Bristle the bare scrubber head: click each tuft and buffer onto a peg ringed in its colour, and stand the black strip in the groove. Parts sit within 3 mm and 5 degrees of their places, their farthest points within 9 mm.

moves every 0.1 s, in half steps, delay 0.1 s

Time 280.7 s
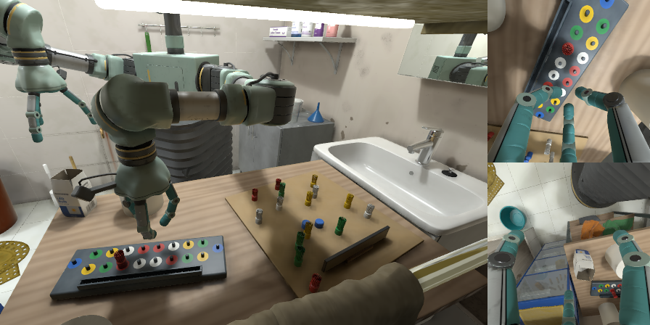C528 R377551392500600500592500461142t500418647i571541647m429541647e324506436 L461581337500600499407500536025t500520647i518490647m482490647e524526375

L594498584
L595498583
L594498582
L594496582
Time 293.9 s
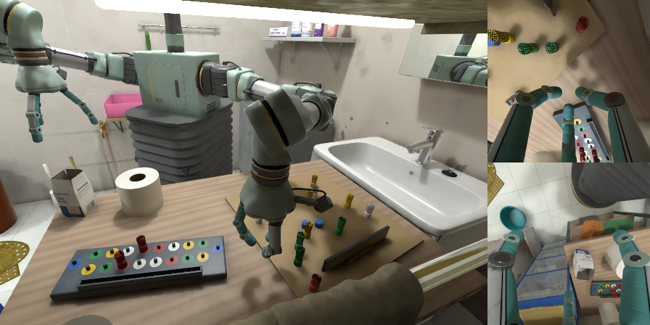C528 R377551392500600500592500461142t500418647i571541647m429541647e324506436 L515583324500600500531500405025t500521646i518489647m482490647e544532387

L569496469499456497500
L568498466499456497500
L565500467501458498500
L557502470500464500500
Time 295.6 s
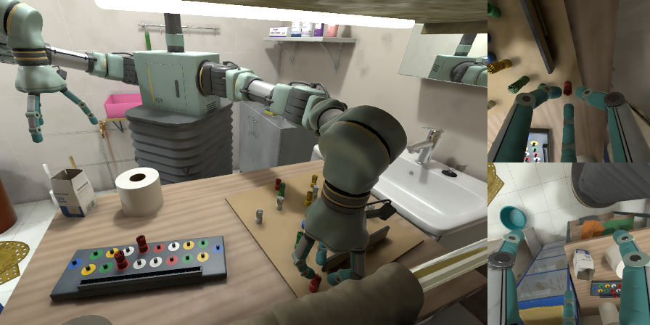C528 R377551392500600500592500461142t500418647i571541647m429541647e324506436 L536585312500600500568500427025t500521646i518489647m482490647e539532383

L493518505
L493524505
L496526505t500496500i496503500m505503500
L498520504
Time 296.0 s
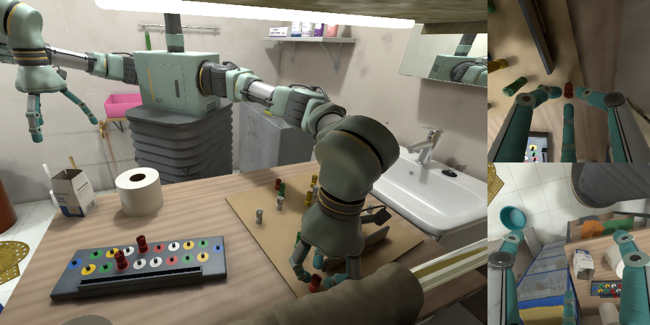C528 R377551392500600500592500461142t500418647i571541647m429541647e324506436 L535589313500600500568500427024t500520646i517490647m483490647e539534383

L498512504t500496500i496503500m505503500
Lt500496501i495503500m505503500
Lt500496500i495502500m505503500
Lt500499500i499500500m501501500
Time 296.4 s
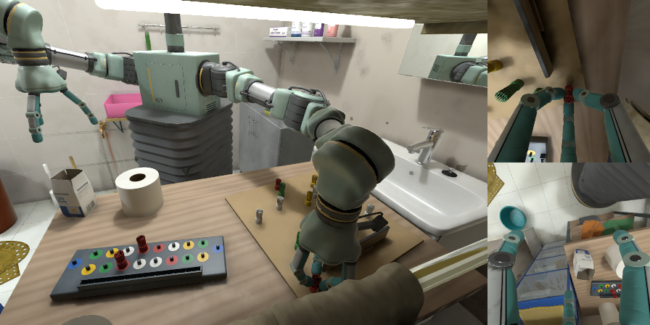C528 R377551392500600500592500461142t500418647i571541647m429541647e324506436 L535591313500600500568500427013t500515647i513493647m488493648e539535384

Lt500491495i488507493m512507492
Lt500482489i477513483m523513482
L499492502t500476485i470517476m530517475
L498482504
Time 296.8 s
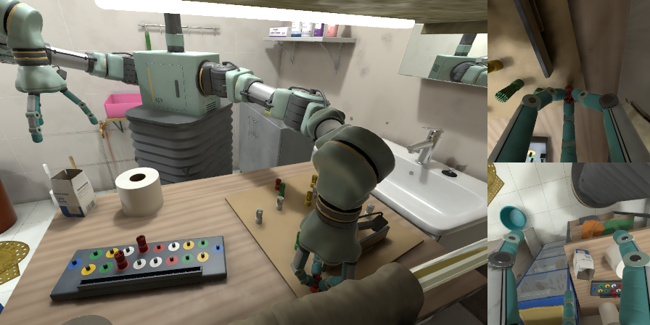C528 R377551392500600500592500461142t500418647i571541647m429541647e324506436 L535591313500600500568500427009t500513646i511493646m490494646e539535384

L493466505500498500500m528516477
L483448507500492500500i472517477
L461436512500484500500
L430434519500476500500
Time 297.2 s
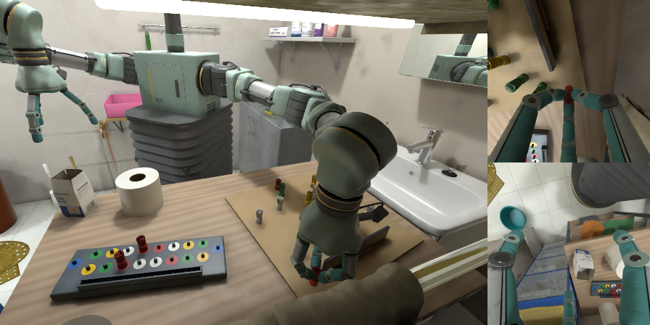C528 R377551392500600500592500461142t500418647i571541647m429541647e324506436 L533584313500600500571500430009t500513645i511493646m490494646e539532384

L402446527500472500500
L383464534500468500500
L376482535500468500500
L373492536500468500500
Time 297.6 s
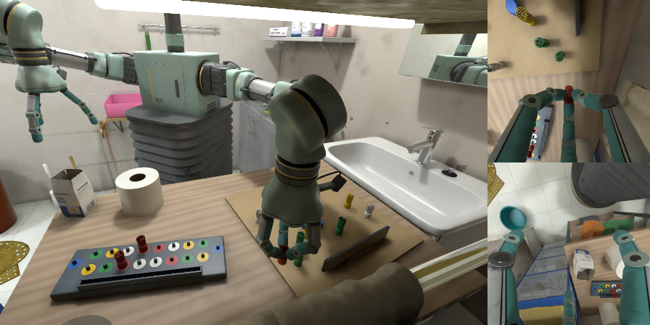C528 R377551392500600500592500461142t500418647i571541647m429541647e324506436 L514577318501600500583499444009t500513645i511493646m490494646e539531383

L371496535500468500500
L371496535502468501500
L371498537502468501500
L371496535499468502500e443508467
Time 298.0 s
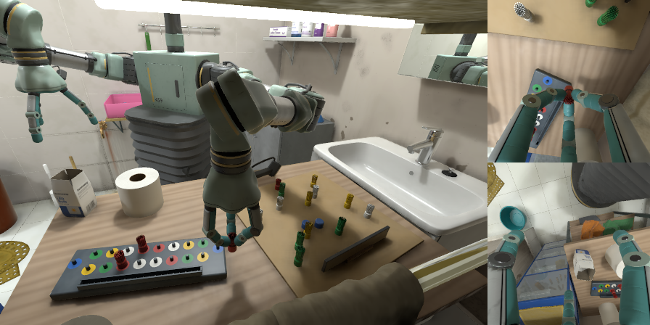C528 R377551392500600500592500461142t500418647i571541647m429541647e324506436 L491577324501600500592500462009t500513645i511493646m490494646e532533379

L373498536500468500500e438500467
L373498536500468500500e430498466
L381500533502470501500e428504469
L396500529499476502500e434500472
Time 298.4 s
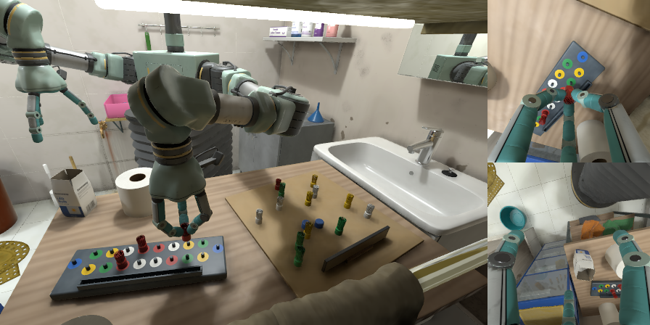C528 R377552392500600500592500461142t500418647i571541647m429541647e324506436 L468577330501600500598499480009t500513645i511493646m490494646e521533373

L422504522499484502500
L450508516
L473506509
hold
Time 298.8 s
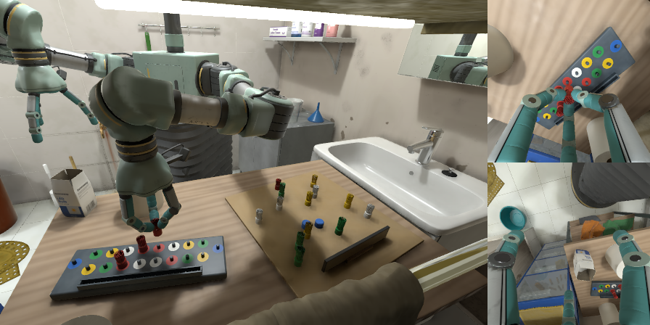C528 R377551392500600500592500461142t500418647i571541647m429541647e324506436 L457578332500600500599500487009t500513645i511493646m490494646e514534371

hold
L499496502
hold
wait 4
L501510503
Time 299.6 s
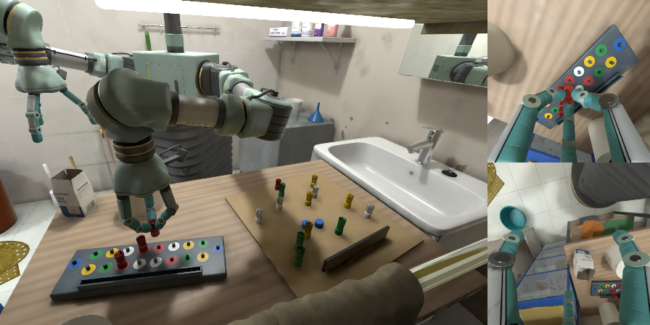C528 R377551392500600500592500461142t500418647i571541647m429541647e324506436 L457579332500600500599500487009t500513645i511493646m490494646e514534371

L502522501
L502532501
L501532503
L501526503m529515478
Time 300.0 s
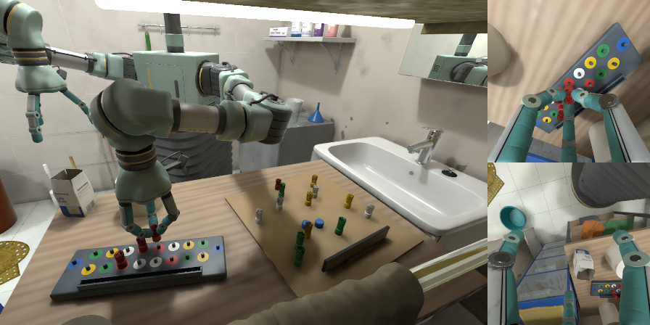C528 R377551392500600500592500461142t500418647i571541647m429541647e324506436 L457584332500600500599500487009t500513645i511493646m490494646e514537371

L500520504
L499516502500498500500
L498516504
L499518502
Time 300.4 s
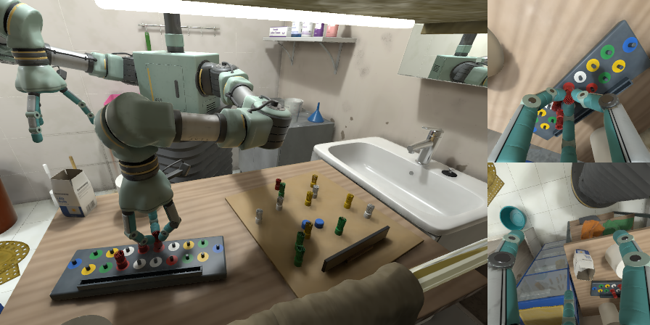C528 R377551392500600500592500461142t500418647i571541647m429541647e324506436 L457588332500600500599500488009t500513645i511493646m490494646e515540371

L499518502
hold
L501510503
hold
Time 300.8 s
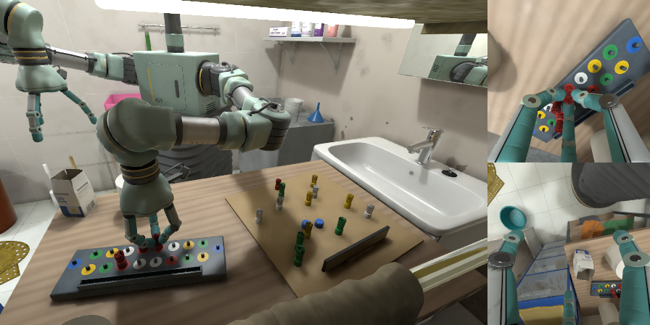C528 R377551393500600500592500461142t500418647i571541647m429541647e324506436 L457589332500600500599500488009t500513645i511493645m490494646e515541372

hold
L501514503
L501520503
L501524503
L501528503m529517477
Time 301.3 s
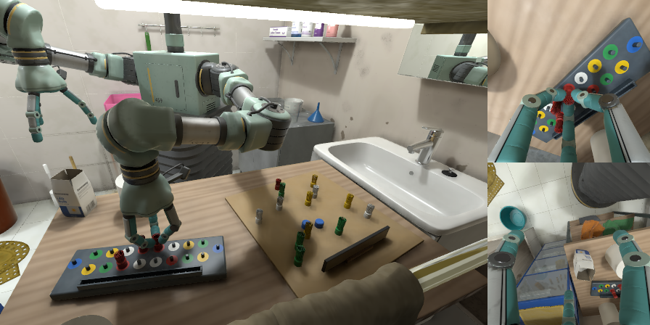C528 R377551393500600500592500461142t500418647i571541647m429541647e324506436 L457589332500600500599500488009t500513645i511493645m490494646e515541372

hold
hold
L501524503
L501514503
L501504503
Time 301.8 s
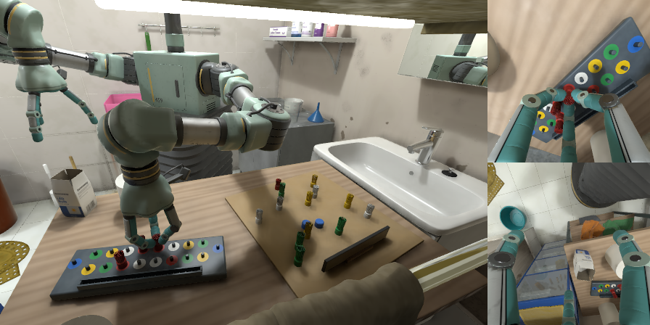C528 R377551393500600500592500461142t500418647i571541647m429541647e324506436 L457589332500600499599500488009t500513645i511494645m490495645e514541372

L501498503
L500494504
hold
hold
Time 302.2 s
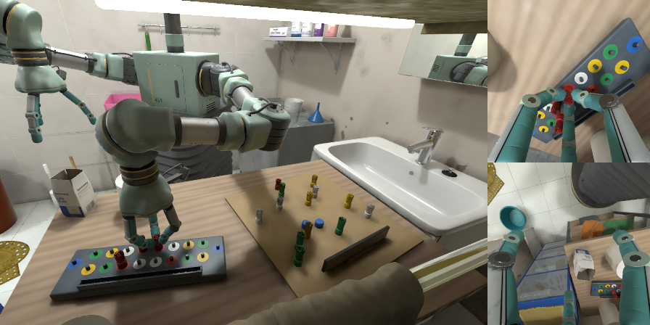C528 R377552392500600500592500461142t500418647i571541647m429541647e324506436 L457589332500600500599500488009t500513645i511494645m490495646e514540371

Lt500483491i478513485m523513484
Lt500494497i492505496m508505496
L499498502t500501500i501500500m499500500
Lt500502500i502499500m499499500
L499496502t500503499i502499499m498499499
L501488503
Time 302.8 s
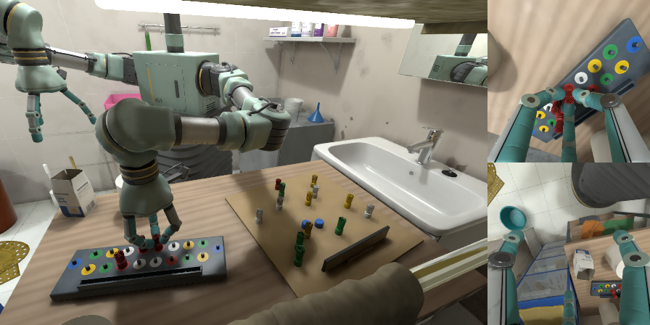C528 R377551392500600500592500461142t500418647i571541647m429541647e324506436 L457589332500600500599500488014t500516646i513492646m488494646e514540371

L503474504t500501500m499499500
L513458509t500499500
L530446517
L561454530i501499500m498499500
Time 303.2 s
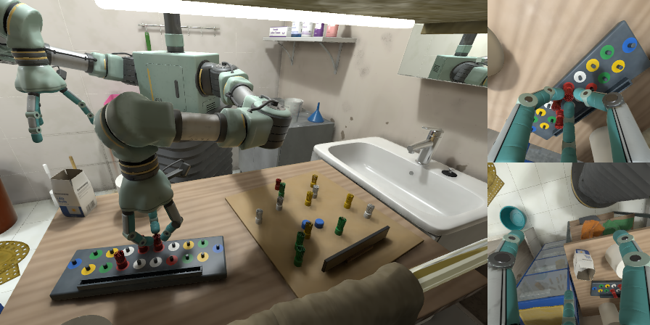C528 R377552392500600500592500461142t500418647i571541647m429541647e324506436 L458585333500600500599500488016t500517645i514492645m486492646e517537372

L591470542t500503501i503498501m496498500
L613488551t500504501i504498501m496497500
L621496553t500504501
L623498554i502499501
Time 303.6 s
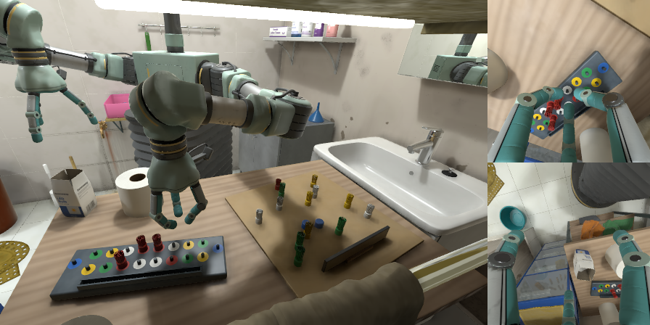C528 R377551392500600500592500461142t500418647i571541647m429541647e324506436 L474580340500600500599500488023t500519646i517490646m483490646e534535380

L622498556
L622498556
L620500555
L606506548
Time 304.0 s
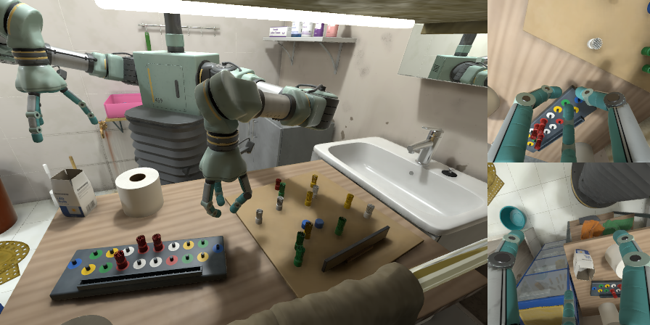C528 R377551392500600500592500461142t500418647i571541647m429541647e324506436 L497580349500600500599500488026t500521646i518490647m482489646e552533395

L587512541
L556516527
L530516517
L510510507
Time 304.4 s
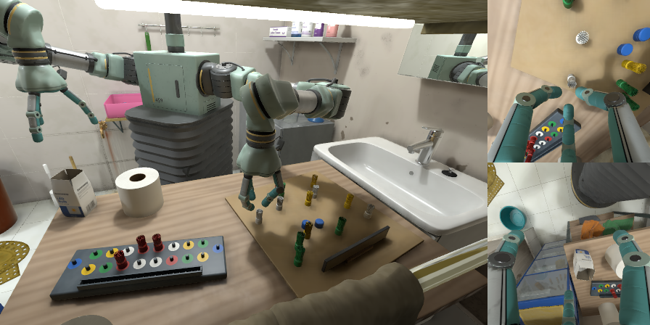C528 R377551392500600500592500461142t500418647i571541647m429541647e324506436 L511583356500600500599500488026t500521646i518490647m482489646e561532406

hold
hold
hold
hold
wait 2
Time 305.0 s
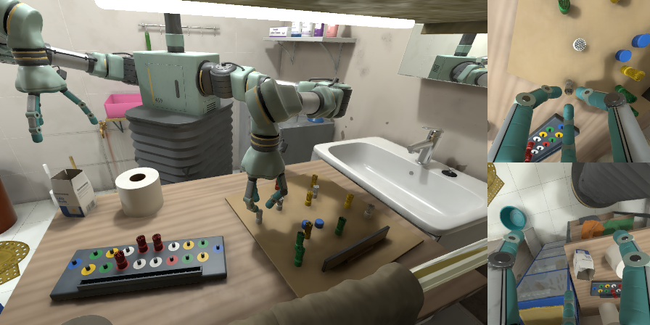C528 R377551392500600500592500461142t500418647i571541647m429541647e324506436 L512584356500600500599500488026t500521646i518490647m482489646e561532406

hold
L499500502
L499508502
L499518502
L499526502
L499526502t500496500i496503500m503502500
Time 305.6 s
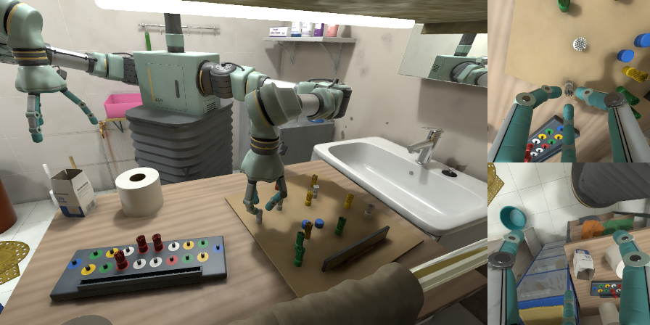C528 R377551392500600500592500461142t500418647i571541647m429541647e324506436 L512587356500600500599500488026t500521646i518490647m482489646e561533406

L498522504
L498512504t500496501i495503500m503502501
Lt500496501i495502500m503502501
Lt500495500i495502500m504502500
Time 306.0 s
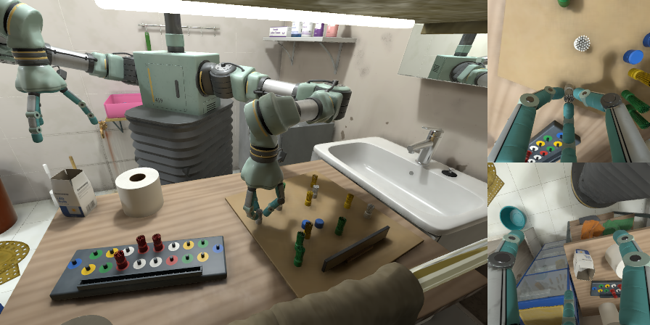C528 R377551392500600500592500461142t500418647i571541647m429541647e324506436 L512590356500600500599500488016t500516647i513492647m485491647e561533406

Lt500494500i495503500m505503500
L499498502t500498499i499501499m501501499
Lt500490494i487508492m513507492
L499494502t500481488i476514482m524514483
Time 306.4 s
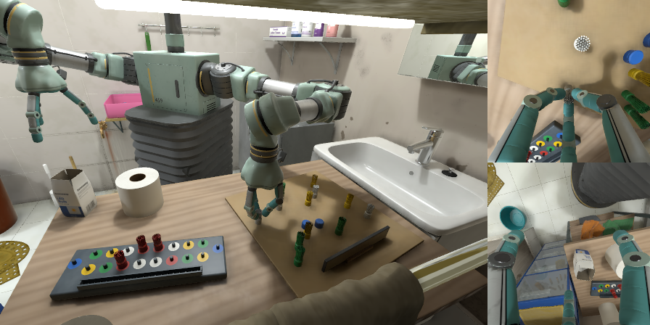C528 R377551392500600500592500461142t500418647i571541647m429541647e324506436 L512590356500600500599500488012t500514647i512493647m487493647e561533406

L499484502t500475484i469518475m530518476
L494466499500498500500t500481489i476514482m523514484
L485446495500494500500t500483491i478513485m521513486
L463436484500488500500
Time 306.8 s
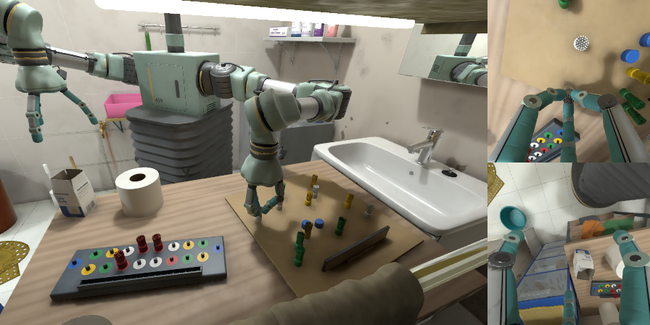C528 R377551392500600500592500461142t500418647i571541647m429541647e324506436 L511586355500600501599500489010t500512646i511493646m489493646e560533405

L435434468500482500500
L408448455500478500500
L391466444500476500500
L386484442498476499500
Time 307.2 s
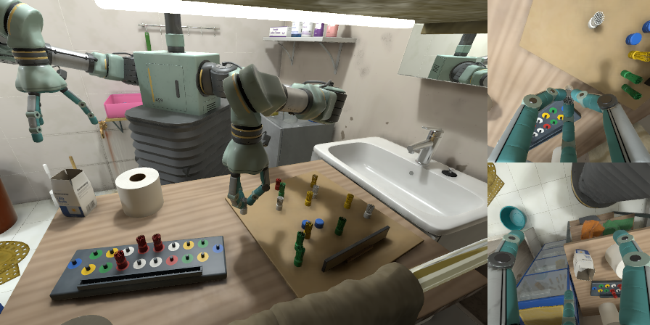C528 R377551392500600500592500461142t500418647i571541647m429541647e324506436 L497576348500600501600500502010t500513646i511494646m488493646e549533392

L384492441498476499500
L383496443498476499500
L382496442500476500500e384492427
L382498440500476500500e383490438
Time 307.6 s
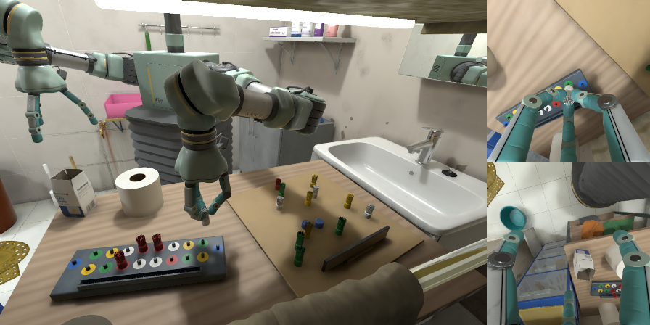C528 R377551392500600500592500461142t500418647i571541647m429541647e324506436 L476576337500600501599500517010t500513646i511494646m488493646e530534378

L382496440500476500500e376484444
L390498443497478501500t500480488i475514482m523514483e378496453
L405502453497482501500t500478487i473516479m526516481e391498464
L430504466497488501500t500476485i470517476m528517478e419498478
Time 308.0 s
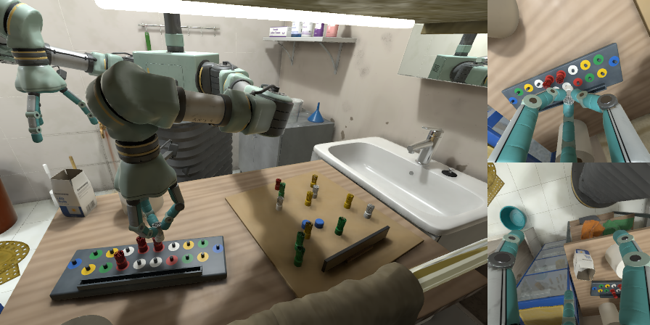C528 R377552392500600500592500461142t500418647i571541647m429541647e324506436 L457576326500600501595499530009t500512646i511494646m489493646e510532369

L455506478t500478487i473516479m526516481e444492486
L476506490t500483491i478513485m520513486
hold
hold
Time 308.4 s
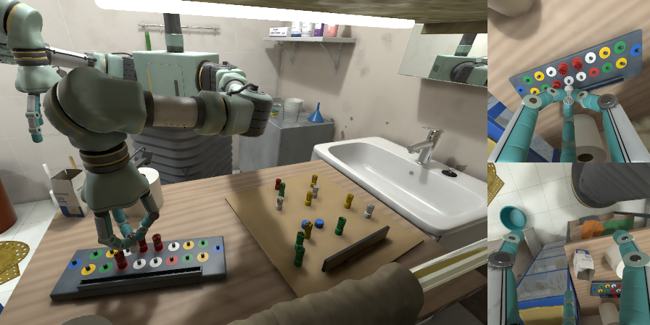C528 R377551392500600500592500461142t500418647i571541647m429541647e324506436 L450578323500600500595500532010t500513646i511494646m488493646e503531368

hold
hold
L499498502
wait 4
L502510505
L502522505
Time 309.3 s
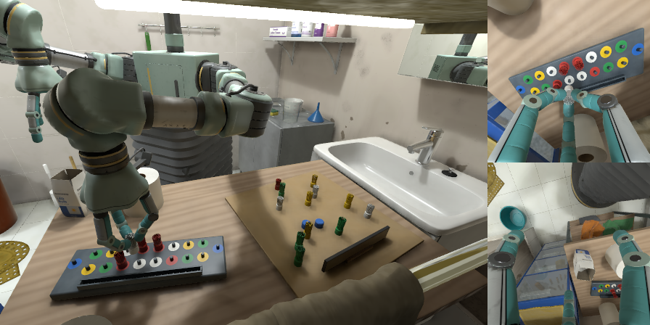C528 R377551392500600500592500461142t500418647i571541647m429541647e324506436 L450578323500600500595500532010t500513646i511494646m488493646e503531368

L503532504
L501532503
L501524503
L500518504
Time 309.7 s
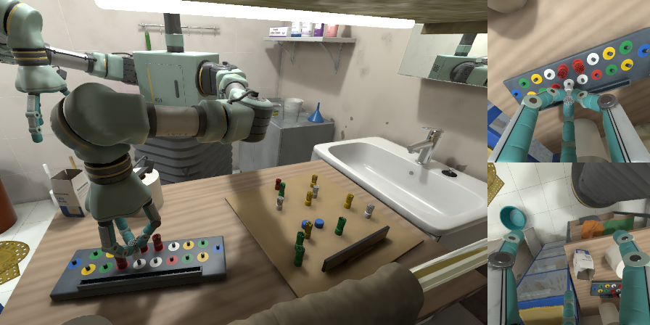C528 R377551392500600500592500461142t500418647i571541647m429541647e324506436 L451584323500600500595500532010t500513646i511494646m488493646e504535368

L501514503
L499518502
L499520502
L498518504
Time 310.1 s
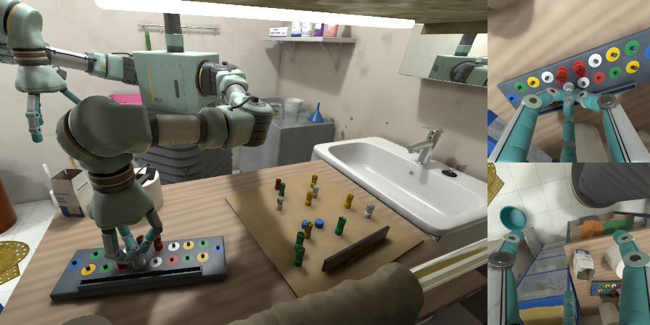C528 R377551392500600500592500461142t500418647i571541647m429541647e324506436 L451587323500600500595500532010t500513646i511494646m488493646e504537368

Lt500481489i477513483m522514485
L501512503t500479488i474515481m524515483
Lt500477486i472516478m527516480
Lt500476485i471517477m528517478
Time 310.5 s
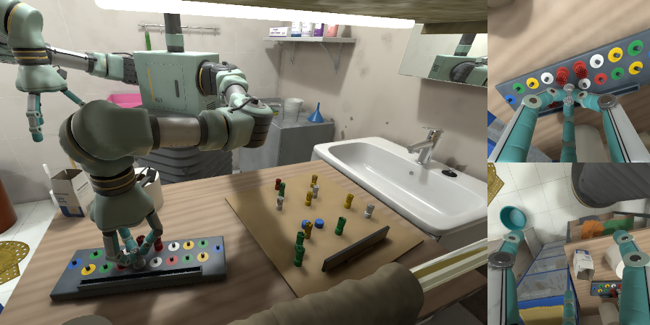C528 R377551392500600500592500461142t500418647i571541647m429541647e324506436 L451588323500600500595500532009t500512646i510494646m489493646e504538368

hold
Li471517476m529517477
L501502503
L501494503
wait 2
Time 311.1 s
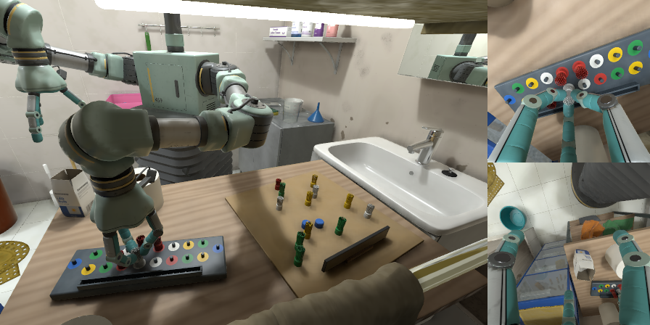C528 R377552392500600500592500461142t500418647i571541647m429541647e324506436 L451588323500600500595500532009t500512646i510494646m489493646e504538368

Lt500481489i477514483m523513484
L498494504t500483491i479513486m521512486
Li478513485
Lt500487493i483510489m516510490
L501496503t500495498i494504497m506503497
L501498503t500501500i501500500m500499500
Lt500502500i502499500m499499500
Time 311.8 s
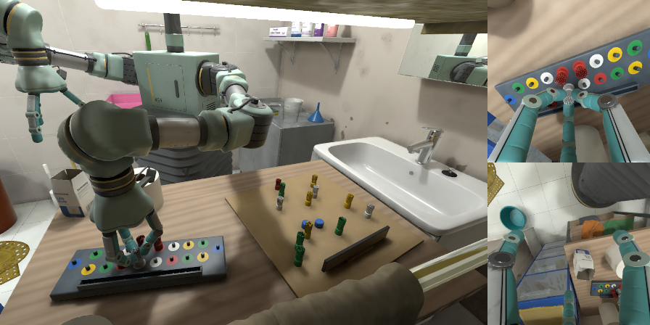C528 R377551392500600500592500461142t500418647i571541647m429541647e324506436 L451588323500600500595500532011t500513647i511493647m488493646e504537368

L499496502t500503499i502499499m498499499
L499488502t500503499i502498499m497499499
L503476504500502500500i502499500m497499500
L518462509500508500500i502499500m499499500
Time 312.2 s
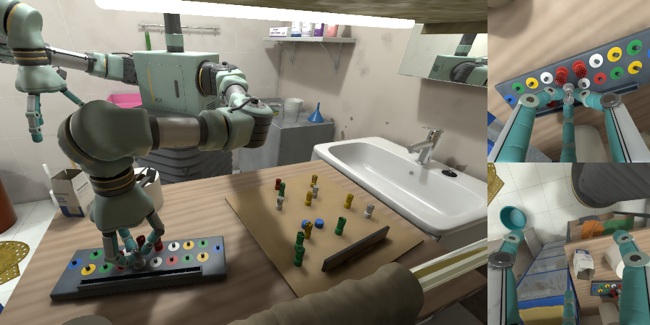C528 R377551392500600500592500461142t500418647i571541647m429541647e324506436 L451587323500600500595500532017t500517646i514492646m485491646e504536368

L540458518500516500500t500501501m499499501
L572466526500526500500t500502501i502499501
L599480535500536500500t500506501i505497501m496498501
L618492540500542500500t500505500m496498500
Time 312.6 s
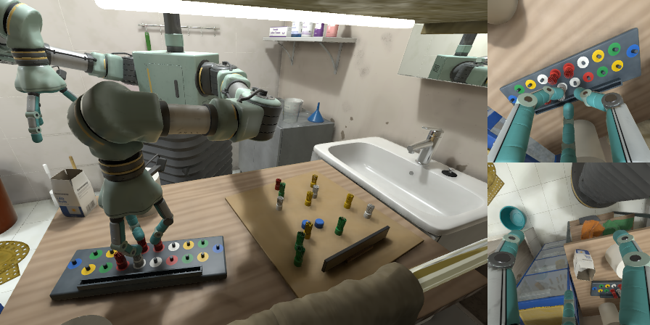C528 R377551392500600500592500461142t500418647i571541647m429541647e324506436 L459581326500600500598500522022t500519647i516491646m484490647e515533371

L624496543500544500500
L626496544500542500500
L626496544500542500500
L626496544501542498500
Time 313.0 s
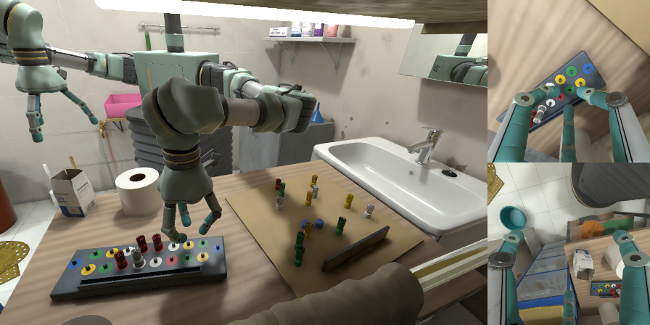C528 R377551392500600500592500461142t500418647i571541647m429541647e324506436 L481581333500600500600500495030t500523646i520488647m480488646e536531381

L626496544501544498500
L626496544501544498500
L626496542500544500500
L626498544500544500500
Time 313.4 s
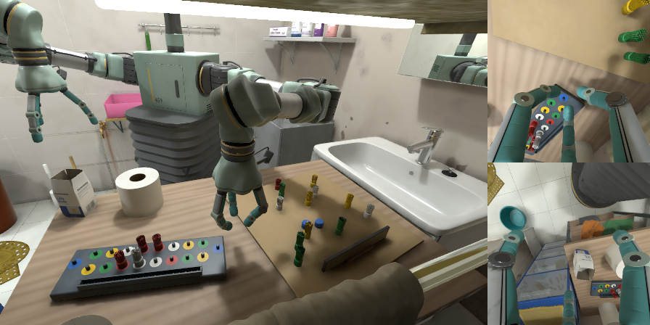C528 R377551392500600500592500461142t500418647i571541647m429541647e324506436 L504580340500600500595500468030t500523646i520488647m480488646e552530395

L626498544500544500500
L626498544501544498500
L624498543501542498500
L607504537500536500500
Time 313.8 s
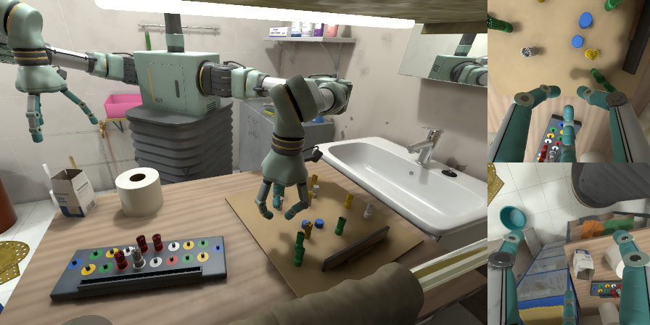C528 R377551392500600500592500461142t500418647i571541647m429541647e324506436 L527581348500600500583500444030t500523646i520488647m480488646e564529410

L585514531500526500500
L551520518500516500500
L524522510
L505514504
